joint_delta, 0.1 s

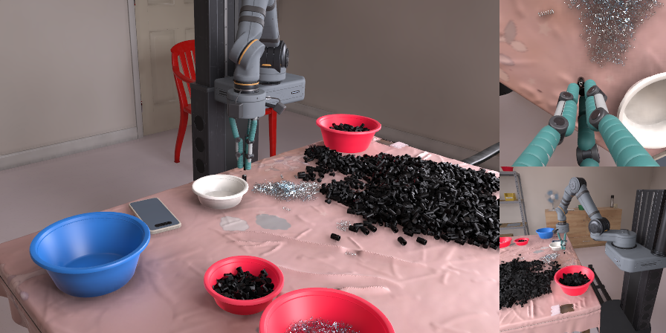R joints 26 28 29 114 -11 42 32, 401 -344 775, 0 -1 -100, 99 -12 1, 10. Torso joints 626. Base. Camera 1308 -1152 1259, -69 62 -38, 67 74 2

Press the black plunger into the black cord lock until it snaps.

R500500501500501499500490
